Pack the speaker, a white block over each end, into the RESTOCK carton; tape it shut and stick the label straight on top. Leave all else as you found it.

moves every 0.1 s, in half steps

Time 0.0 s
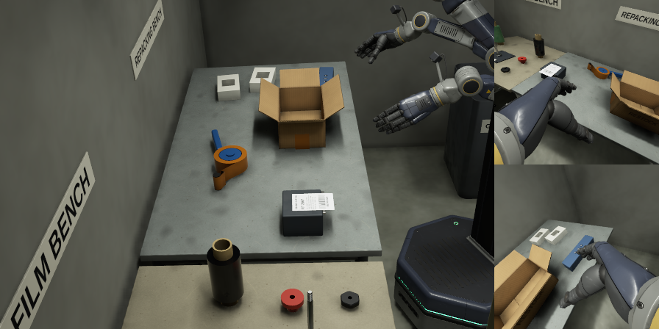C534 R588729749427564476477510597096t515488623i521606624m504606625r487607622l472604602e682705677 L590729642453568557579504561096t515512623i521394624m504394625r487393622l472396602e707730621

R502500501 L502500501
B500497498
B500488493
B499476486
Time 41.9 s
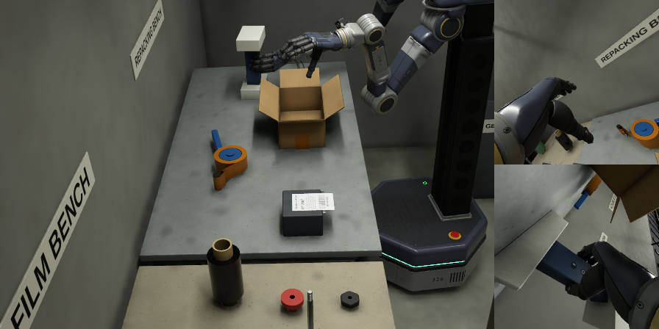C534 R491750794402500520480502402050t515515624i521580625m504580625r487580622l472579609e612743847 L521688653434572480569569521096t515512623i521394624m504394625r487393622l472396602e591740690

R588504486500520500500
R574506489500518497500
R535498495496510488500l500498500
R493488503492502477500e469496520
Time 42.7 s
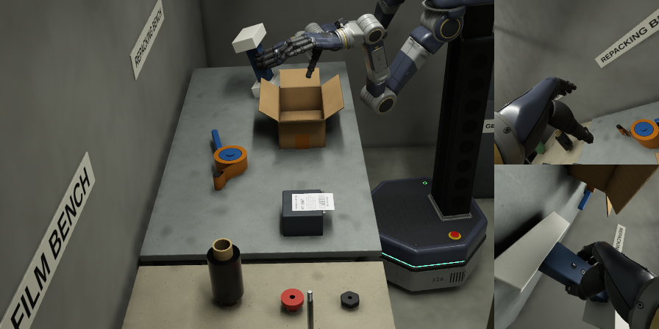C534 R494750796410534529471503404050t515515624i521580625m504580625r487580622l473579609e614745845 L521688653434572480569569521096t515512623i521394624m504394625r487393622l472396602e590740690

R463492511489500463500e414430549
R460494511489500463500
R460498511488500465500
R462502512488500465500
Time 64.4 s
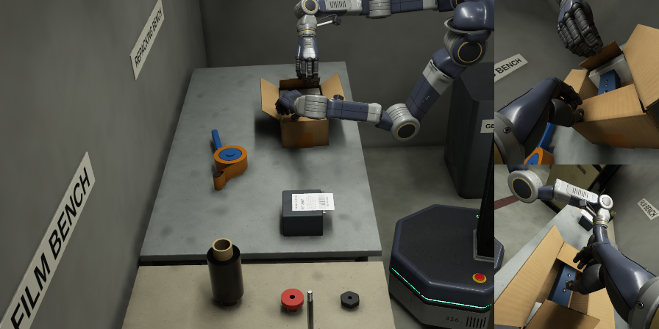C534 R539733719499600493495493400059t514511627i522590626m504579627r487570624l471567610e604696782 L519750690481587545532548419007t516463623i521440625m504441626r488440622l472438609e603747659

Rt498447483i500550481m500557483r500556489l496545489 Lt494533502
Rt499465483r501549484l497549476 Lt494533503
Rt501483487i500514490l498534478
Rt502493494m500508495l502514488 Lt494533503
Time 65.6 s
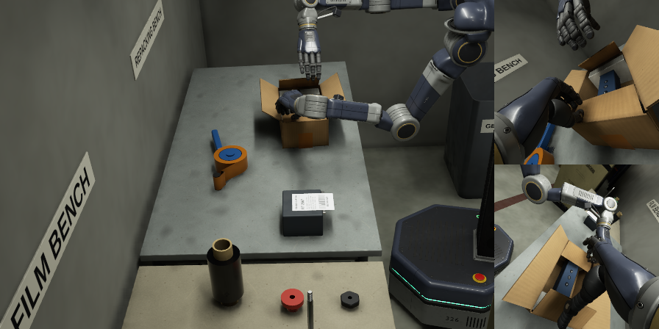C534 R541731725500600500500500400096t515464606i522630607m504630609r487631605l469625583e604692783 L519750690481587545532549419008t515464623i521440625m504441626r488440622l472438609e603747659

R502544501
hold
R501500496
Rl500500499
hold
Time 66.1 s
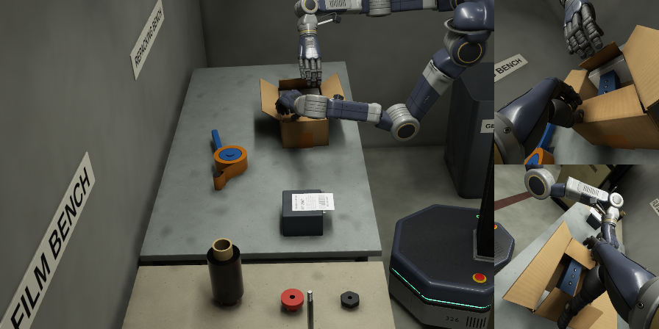C534 R541734725500600500501500400096t515464606i522630607m504630609r487631605l469625584e605695784 L519750690481587545532549419009t515464623i521440625m504441626r488440622l472438609e603747659

R500502497t500502501i500498502m500498501r500498502l501499501 L501520491
R501530498t500502502m500499501 L505520506497498498500t495534502
R501564498t500501501m500498501e504528498 L512520525
R502562484t500503502r500496503l501497504e501524491 L512522525
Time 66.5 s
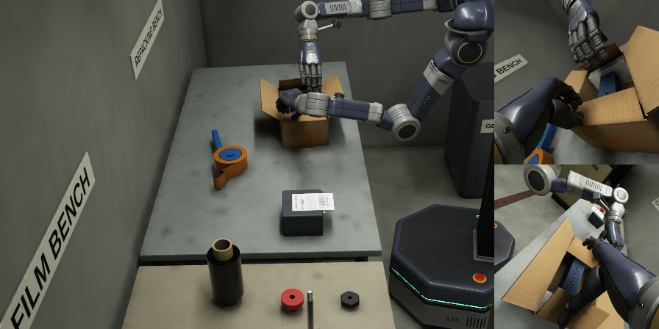C534 R541741724500600500501500400096t515465608i521628608m504629609r487629606l470624585e605698783 L520749692480588544533548419015t510470624i521440625m504441626r488440622l472438609e604747660

R500540466t500509506i499495503m500496502 L506528516498500496500t501527502
R499534460t500503503i500497503m500497503 L503530507t504523502
R498540462t500502501i500499501m501500500r500497502l501498503 Lt506520502
R498546474m500501499 Lt508518502
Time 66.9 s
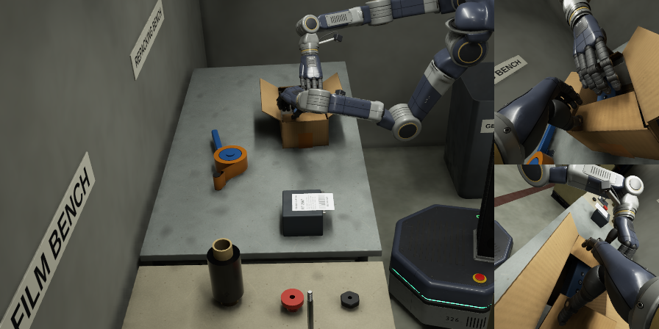C534 R541750717500600500501500400096t515467610i521625611m504626612r487625609l471621588e604702779 L520748694480588543534547419018t508474625i521440625m504441626r488440622l472438609e604747660

R499550487t500505503i500498501m500499500r500501500l500500499 L502530504t510516502
R500534497t500506505 L499504494501498496500t511514502
R500516500t500507505i500497502m500498502 L493468483502494497500t512512502
Rt500507504i500498501 L475432473504494498500t510510502
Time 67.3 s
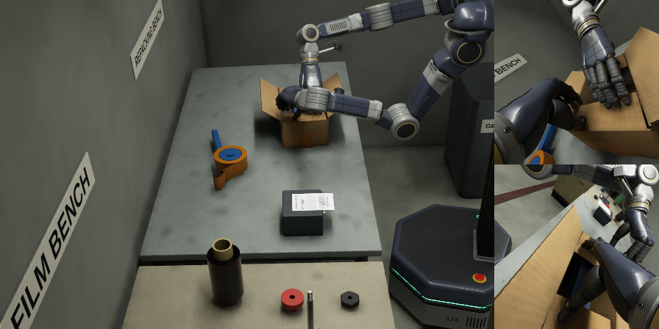C534 R541756715500600500501500400096t516469611i521624612m505627610r487626609l471619591e605705777 L520748693481589542535546418022t514478626i521440625m504441626r488440622l472438609e602747660

Rt499507504i500497501 L454412468t501493500
Rt499507504i500497501m499496502 L429432476t496484498
Rt500507504i500498501m499496502 L408464489t495484497
Rt500507504i500498501 L400502496t497490498
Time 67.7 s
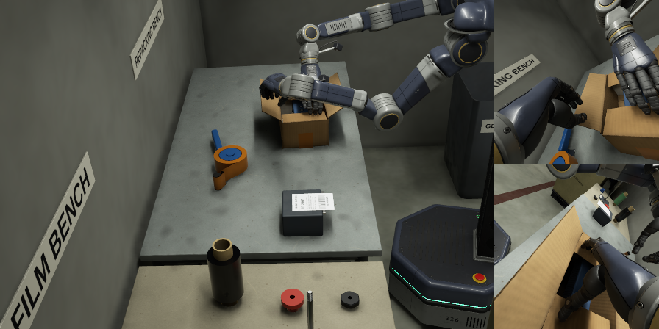C534 R541756715499600499501499400096t515472613i521621613m505626611r487626609l471619591e605705777 L505733688481588543537547420015t516471625i521440625m504441626r488440622l472438609e587734657

R502508501t500508504m499496502 L404532498t499495499
L437560502499496502500
Rt500506504 L478574504499492502500
Rt500506504 L518544503499492502500
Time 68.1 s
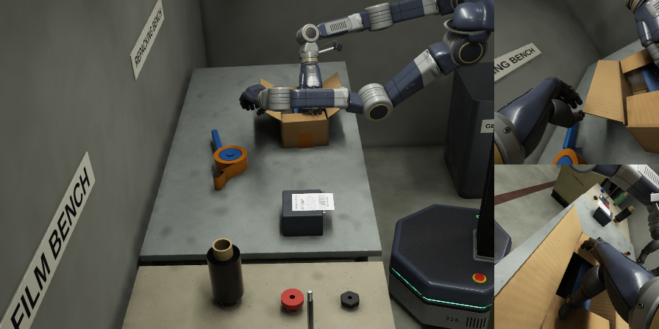C534 R541756715500600500502500400096t516474614i522621613m505626611r487626609l471619591e605705777 L491744688480588543539547421011t515466624i521440625m504441626r488440622l472438609e581726655

Ri499498501 L548498502
L563472501
Rt500505503i499499501 L568474501i500502500e536538515
Rt500504502 L570486505
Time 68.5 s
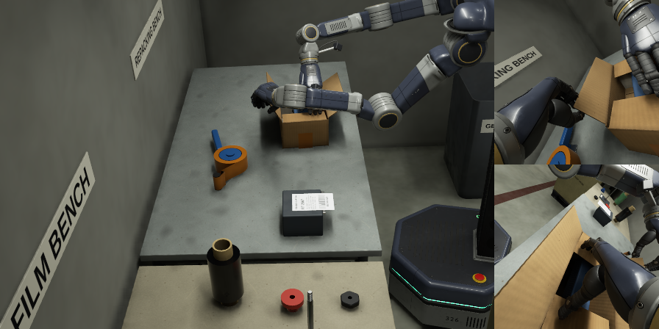C534 R541756715499600500502500400096t516474614i521620613m505625611r487626609l471619590e605705777 L501740687477588542540548422012t514466624i521436626m504441626r488440622l472438609e589736658

Rt500503502i500500501m499498502 L570496505i500506499
Rt500502501 L564504506
Rt500501501i500501500 L556514508t504501501i500501500
Rt500501500 L546518508t505501501i500499500
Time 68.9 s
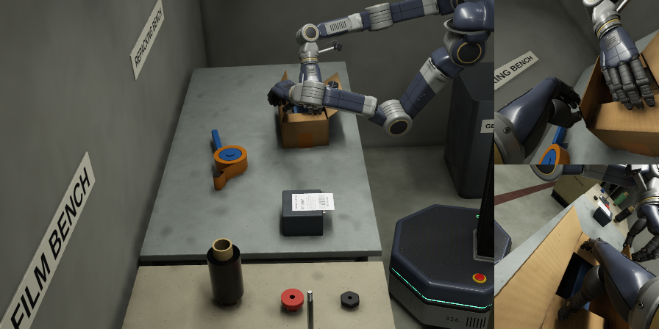C534 R541756715500600499502499400096t516473614i521620614m505625612r487626609l471619590e605705777 L513740688478588542540547421009t511465624i521442625m504441626r488440622l472438609e598744660

R504508501501502498500t499500500i500502499m499499501 L536520508t508501501
R517482500498514499500t499499499i500503498m499500500r500501499l499503497e512500531 L527518507t510503501
R537448499493528500500t500495496i500506496m499503498r500503497l499504496e526500567 L520516507t511504501
R554422499489534502500t501493495i500507495m500506497r500504496l499504495e539500584 L520520509t511506502
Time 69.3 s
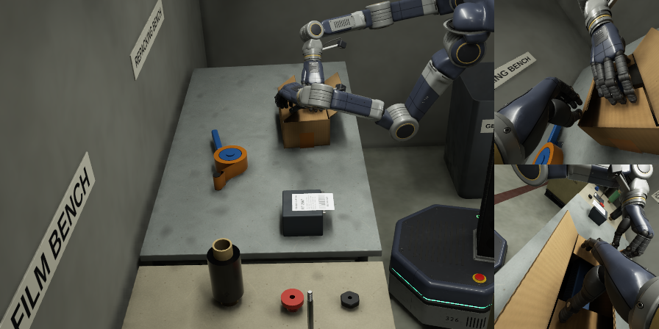C534 R544751714500600497492497400096t514470612i521624612m504625612r487627608l471621588e608705785 L519743688478588542540547421005t513461623i521441625m504441626r488440622l472438609e603747660

R565418502488536504500t501493494i500506495m500505496r500504496l499504495e544496583 L521526512t509508502
R580440505488536504500m500503498 L516532512t508509503
R596470509486534502500r500501499 L510538507t507510503
R605494511486534502500 L504532505t506510503
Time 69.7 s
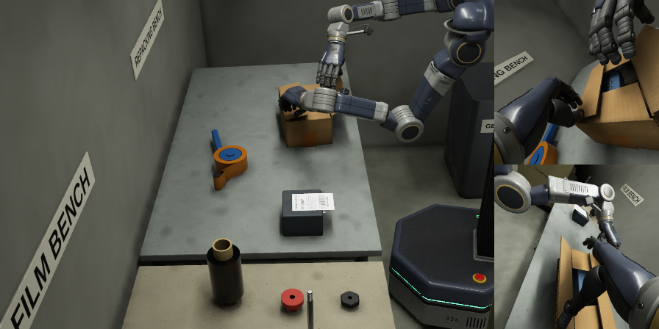C534 R561738715495599488466487407096t515464606i521630607m504630608r487631604l470624584e620707803 L522747689478588542540547421007t517463624i521441625m504441626r488440622l472438609e607749660

R608508510488534504500e584532562
R604526505489534505500 Lt503510502
R596544502489532505500
R569560502492524504500 Lt502511502
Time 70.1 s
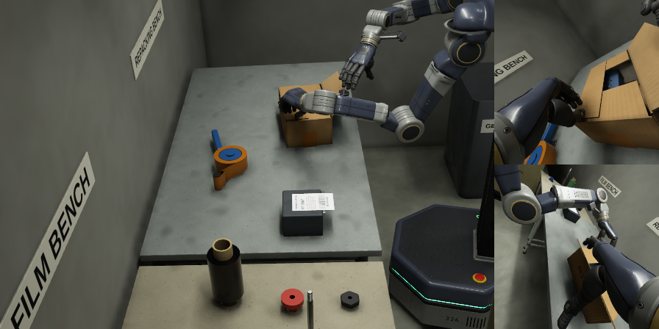C534 R583744717487597482444478420096t515463606i521630607m504630608r487631604l470624584e640718814 L521748690478588542540547422008t518464624i521441625m504441626r488440622l472438609e607749660

R537570507496516502500 Lt501511502
R488544506 Lt501511503
R444504502e460480494 Lt501512503
R428478501 Lt501512503
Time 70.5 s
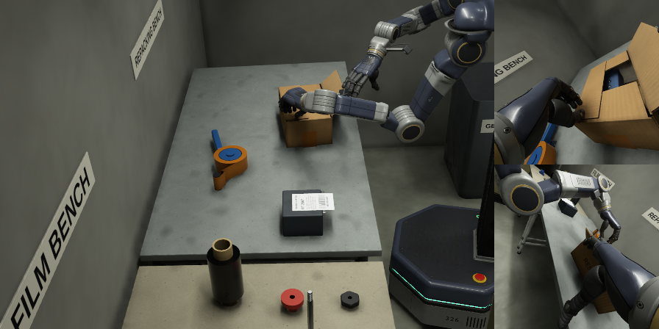C534 R584753718485597481438475425096t515463606i521630607m504630608r489630605l470625584e645724812 L522748690478588542540547421009t517464624i521441625m504441626r488440622l472438609e607749660

R430474502 Lt501512502
R430480502502502497500 L502516501t500512502
R427486502
R427496502l500499501
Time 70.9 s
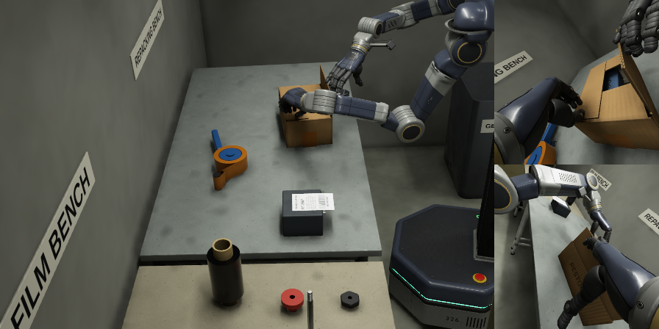C534 R567747717484597481439475424096t515463606i521630607m504630608r492629605l469626583e635718810 L522748690478588542540548421008t517464624i521441625m504441626r488440622l472438609e607749660

R430508502r495502499 Lt499514503
R440522502r494503498e471494479
R453534501r493503498
R467544501r493503499 Lt498514502
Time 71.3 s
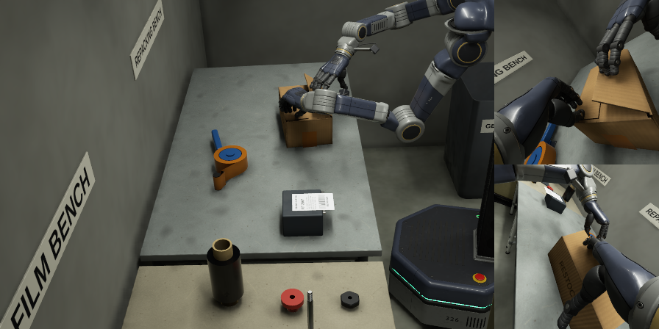C534 R556750718484597481439475425096t515463606i521630607m504630608r490631604l470623586e629717806 L522748690478588542540547421009t516465624i521441625m504441626r488440622l472438609e607749660

R480546501r493501500
R487540501r499499501 Lt498515502
R493528500r503498501
R496518499
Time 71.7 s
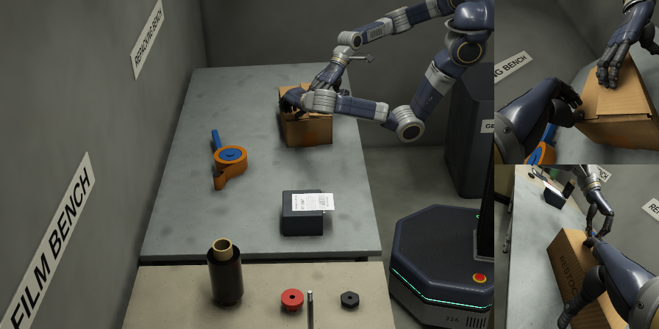C534 R552758718484597480439474425096t515463606i521630607m506632607r484632604l470623586e629721803 L522748690478588542540547421009t516465624i521441625m504441626r488440622l472438609e607749660

Rm497498502
Rm497497502r501500500 Lt498515503
hold
Rm497496503 Lt497516503
hold
Ri500500501m497496503 Lt497516502
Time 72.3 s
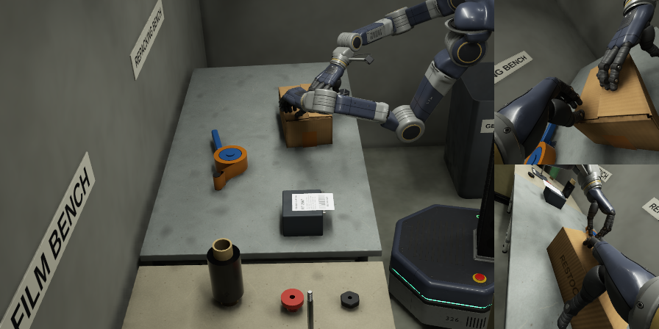C534 R552759718483597480439474425096t515463606i521630607m505632607r487631604l470623586e629721803 L522748690478588542540548421009t516465624i521441625m504441626r488440622l472438609e607749660

hold
R500502500m497495503 L500514500t497517502
R500476500 L500488500
R500444500i500499500e481464509 L501454498
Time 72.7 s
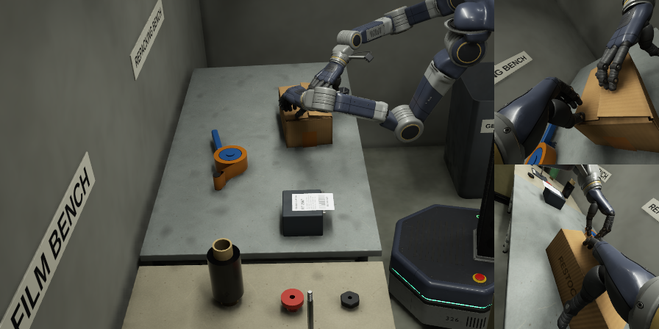C534 R551755718484597481439475425096t515463606i521630607m503630609r487631604l470623586e628720803 L522745690479588542540547421017t514473626i521441625m504441626r488440622l472438609e606749660

R501416498m499496502e475450512 L500420497
R503402500i500500499e474446509 L501406498t500505500
R504414498m501500500e479454505 L503430500t502492499
R504438498m502503499 L504470501t502487498
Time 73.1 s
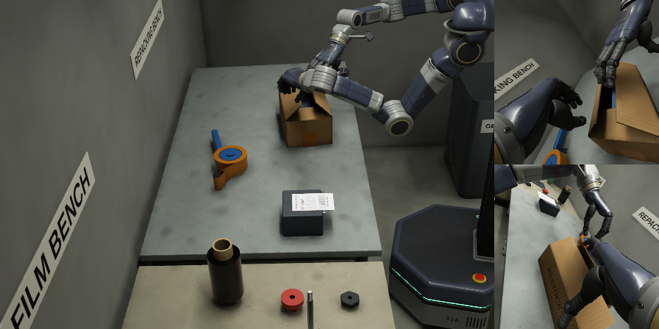C534 R551737718484597481438476425096t515463606i521630607m503627610r487631604l470623586e624710806 L522730690479588542540547421020t514476626i521441625m504441626r488440622l472438609e599744661

R503452500m502503498 Lt502488498
R502452501 Lt501492499
R503468500m500501499
hold
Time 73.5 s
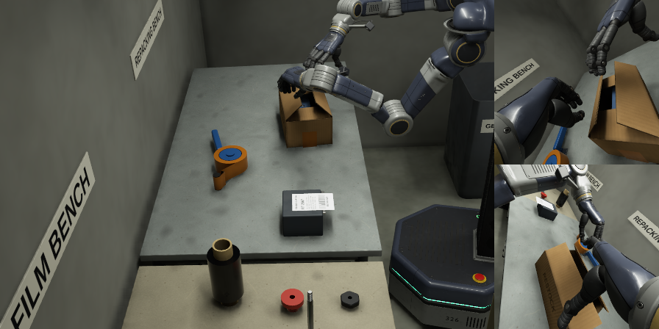C534 R551729718485597481438476425096t515463606i521630607m504630608r487631604l470623585e622705806 L522730690479588542540547421010t515466625i521441625m504441626r488440622l472438609e598743661

R503498500
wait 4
R503500502
hold
hold
hold
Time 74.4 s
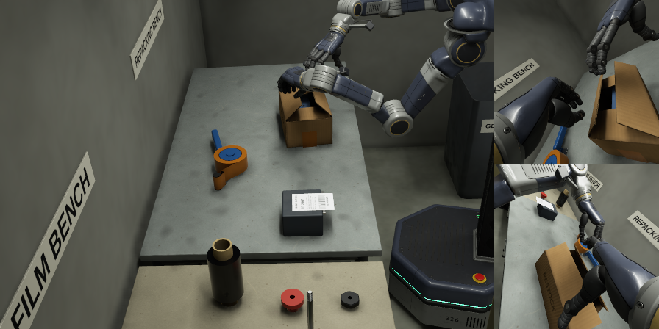C534 R551729718485597481438476425096t515463606i521630607m504630608r487631604l470623585e622705806 L522730690479588542540547421010t515466625i521441625m504441626r488440622l472438609e598744661

B502501502
B509505511
B519511524
B530517538
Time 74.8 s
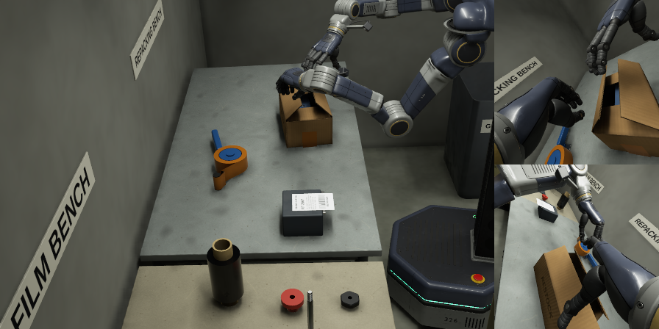C534 R549729715485597481440475424096t515463606i521630607m504630608r487631604l470623585e614705803 L520729687477588541541547422010t515466625i521441625m504441626r488440622l472438609e595743657

B539522549
R496502495 L495504494 B545526557
B548528561
B548529561
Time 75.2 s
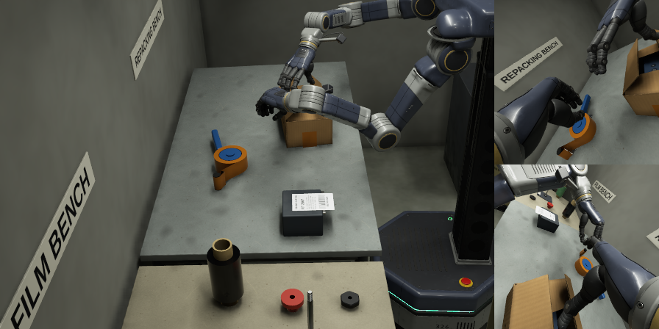C534 R528730690488597479452476415096t515463606i521630607m504630608r487631604l470623585e577705786 L503730657472588537553547429010t515466625i521441625m504441626r488440622l472438609e583743638

B545527558
B539524551
B532519542
B523513529
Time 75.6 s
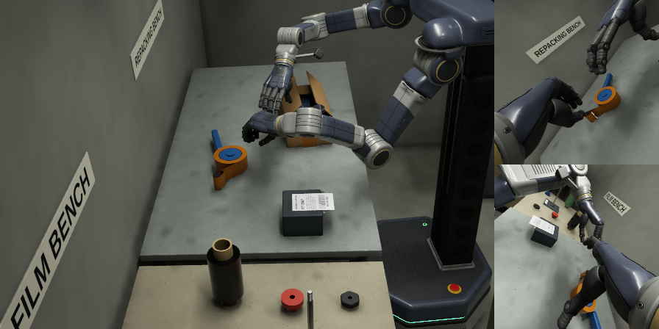C534 R509729655492597477468476408096t515463606i521630607m504630608r487631604l470623585e545705763 L491730619466588532565547440010t515466625i521441625m504441626r488440622l472438609e574744619

B512506515
hold
hold
hold
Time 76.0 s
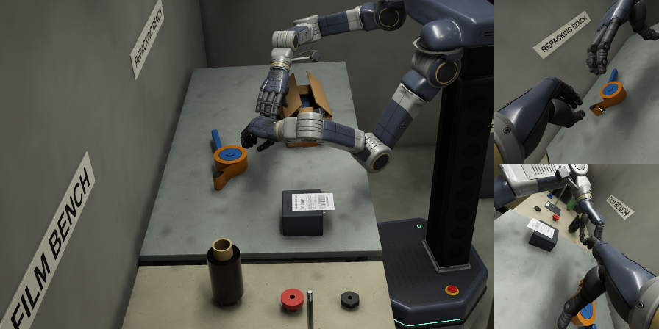C534 R508729651493597477471476407096t515463606i521630607m504630608r487631604l470623585e540705760 L490730614465588531567547442010t515466625i521441625m504441626r488440622l472438609e573744615

hold
hold
hold
hold
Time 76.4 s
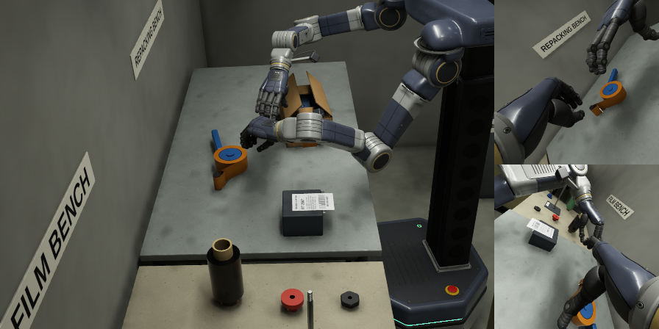C534 R507729651493597477471476407096t515463606i521630607m504630608r487631604l470623585e540705759 L490730614465588531567547442010t515466625i521441625m504441626r488440622l472438609e573744615

hold
hold
hold
Rt500501501i500499502
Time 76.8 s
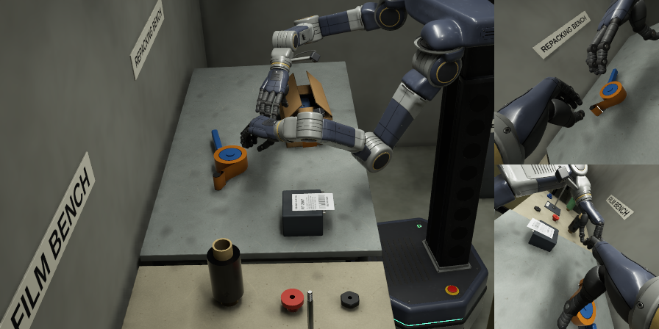C534 R508729651493597477471476407096t515463606i521630607m504630608r487631604l470623585e540705759 L490730614465588531567547442010t515466625i521441625m504441626r488440622l472438609e573744615

Rt500506506i500493508m500496504r500498502l500501498
Rt502513511i500487512m500489510r500493507l500498503
Rt501519513i500480514m500485512r500484513l501491509
Rt500518511i500486509m500485511r500482513l501487513
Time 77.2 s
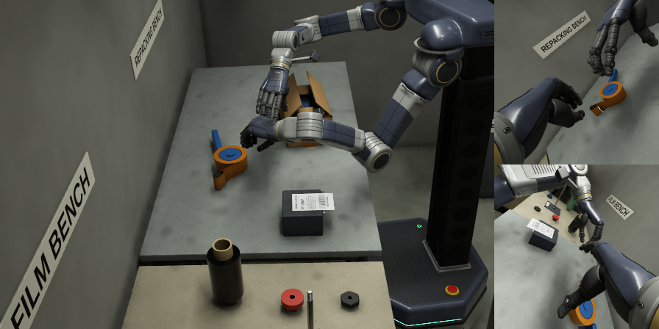C534 R508729651493597477471476407096t516479618i521614620m504618619r487620614l471617592e540705759 L490730614465588531567547442010t515466625i521441625m504441626r488440622l472438609e573744615

Rt501512507i500488506m500488507r500488508l501485512
Rm500491505r500490505l501490508
Rt499502500
Rt498501500m500496501r500494502l501497502
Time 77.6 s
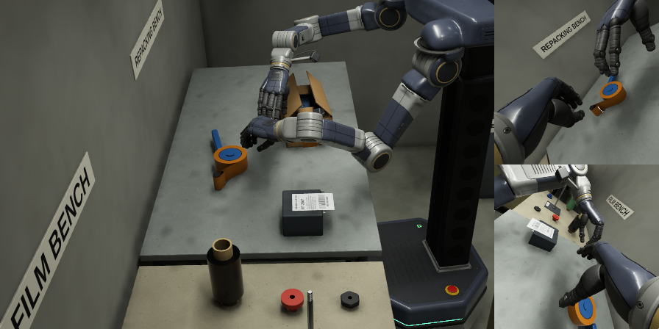C534 R508729651493597477471476407096t516488623i521606624m504607625r487608621l472605602e540705759 L490730614465588531567547442010t515466625i521441625m504441626r488440622l472438609e573744615

R492498504500504500500t498509501i500491501m500490500r500489501l501493504 L500486500502496501500
R474496509503512500500t499517502i500488501m500488500r500487500l500491505 L496468502500492503500
R458502514504520498500t500516501i500486500m500488500r500488500 L495458504502486504500
R447512519505526496500t500512500i500488500m500488500r500488500l500490504 L493456503504480505500
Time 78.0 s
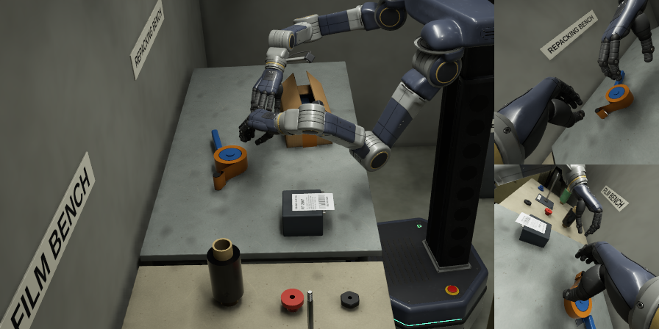C534 R502729653492597479463478410077t515503625i521593625m504595625r487594621l472597606e540704759 L489725614461587529569549446010t515466625i521441625m504441626r488440622l472438609e571743616

R441520524507530497500t500503500i500495500m500488500r500490500l500489503 L493456500504476508500
R437524527507534497500t500504500i500494500m500495500r500495500e493486493 L493452500503474510500
R436526528507534497500t500501500i500499500m500501500r500497500 L494452498504474508500
R435528530507534497500t500509500i500495500m500500499 L495452497504474508500
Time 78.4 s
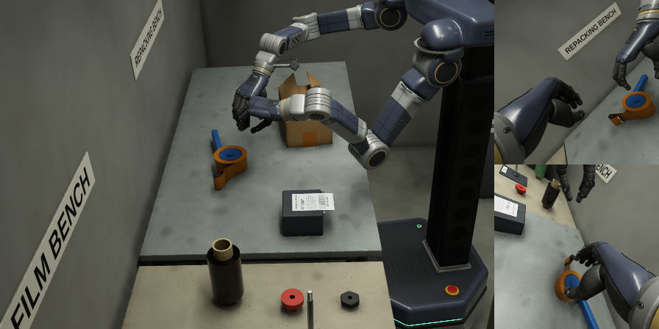C534 R486735659490599487439484422063t515508625i521585625m504587625r487585622l472586609e538702757 L487713613450584523576555464010t515466625i521441625m504441626r488440622l472438609e571743618

R438528532506536495500t500502500i500498500m500497500 L497454493503474510500
R441528534506536495500t500507500i500495500 L497454493503474510500
R444526534505534496500t500498500i500501500 L500452490501474508500
R447526533505534496500i500501500 L503452490500474510500
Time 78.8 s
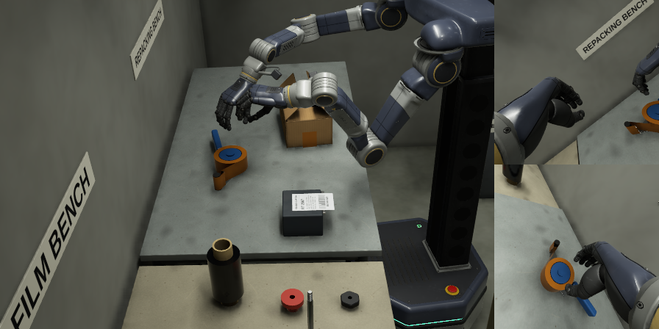C534 R474741666492599493422489438054t515514625i521582625m504583625r487584622l472586609e537702754 L486704611442580515577560478010t515466625i521441625m504441626r488440622l472438609e570742620

R449528535505534493500e492492480 L504452491500474510500
R451528534505534493500 L505452489501474508500
R453526535503534495500 L508454486500474510500
R457528533503534495500 L510454485499474509500
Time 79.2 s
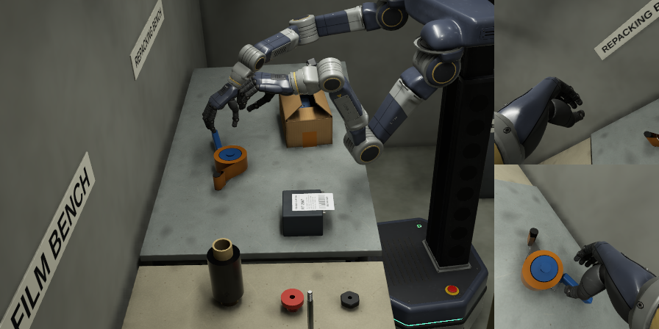C534 R462748674497600498407496463058t515511625i521583625m504583625r487584622l472586609e536701749 L486693607434575501575566496010t515466625i521441625m504441626r488440622l472438609e568741622

R464532531503532495500 L511458488499476509500
R473536525502528494500 L510466490500478507500
R483540517501520496500 L507478493499484504500
R490542510 L507486497
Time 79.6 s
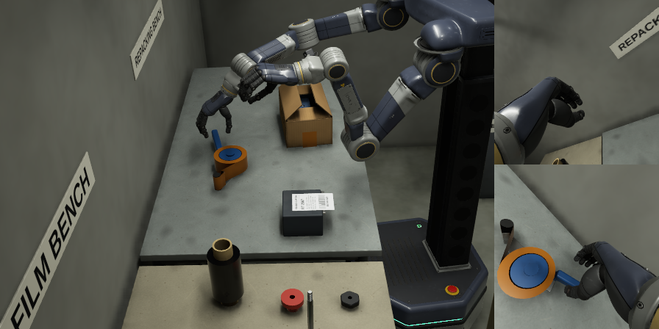C534 R456757679500600500402500480058t515511625i521583625m504583625r487584622l472586609e535703744 L487687605431572492572569506010t515466625i521441625m504441626r488440622l472438609e565739624

R497534505 L506492499
hold
L503498500
hold
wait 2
